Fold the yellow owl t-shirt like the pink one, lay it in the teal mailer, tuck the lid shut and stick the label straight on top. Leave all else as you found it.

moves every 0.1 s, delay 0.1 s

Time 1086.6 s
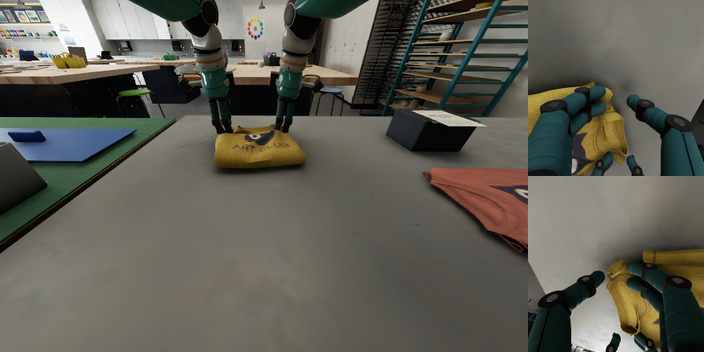C535 R511541376487596524501524403031t500475646i512523646m488523646e552466297 L475541372507597524498476597029t500524645i512477646m488477645e432463298 E500535

R499491503i500500501 L500491503503500500500i500500501m500493501
R499487500i500499500 L500487500t500499500i500501500m500497501
R500487499i500498500 L500487498m500503501
R501487498 L500488498i500501500m500507501
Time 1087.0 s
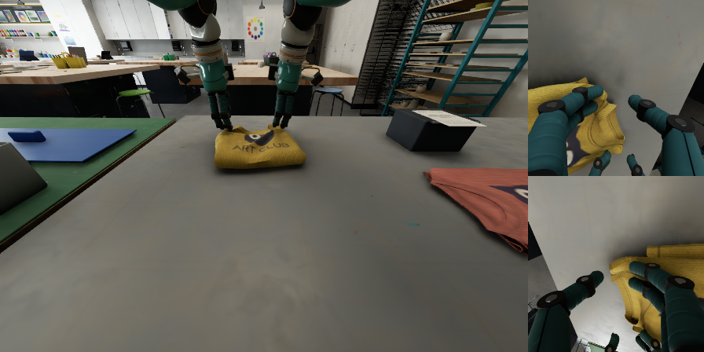C535 R511537377487595527501528404032t500475645i512525647m488524646e553463298 L474537373507596528497473596035t500524645i512476647m488469646e431460298 E500535

R500488497 L500488498499500500500m500507500
R501488496499500500500 L499487497m500505500
R502489495498500500500 L499488494498500500500
R502489494 L499490493
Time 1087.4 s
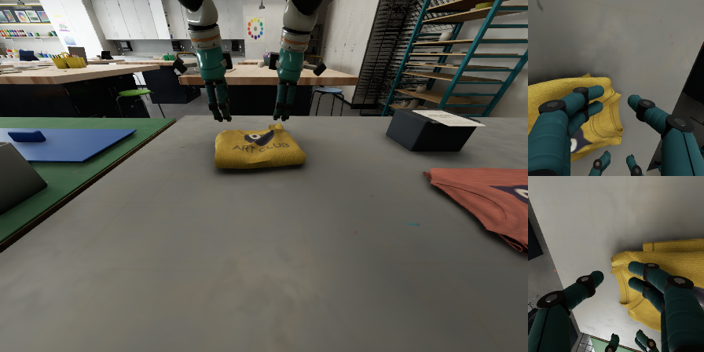C535 R511531376487596527501527404031t500475645i512524647m488524646e556458298 L474531372507596527498473596031t500524645i512477647m488476647e429456297 E500535

R503491492498500500500 L499491492498500500500m500501500
R504491492498500500500 L498491491498500500500
R504492491498500501500 L498492490498500500500
R504493490498499501500 L498493490498500500500
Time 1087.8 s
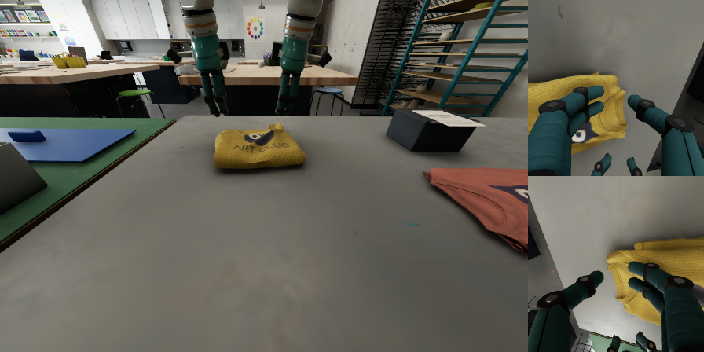C535 R512527372487596524501525403031t500475645i512523647m488524646e560454298 L474527368507597524497476597030t500524645i512477647m488477647e426453297 E500535

R504494490498499500500e508488498 L497493490498500500500
R504494491498500500500 L498494490
R503495492 L498495492499500500500
R503498494 L498498494
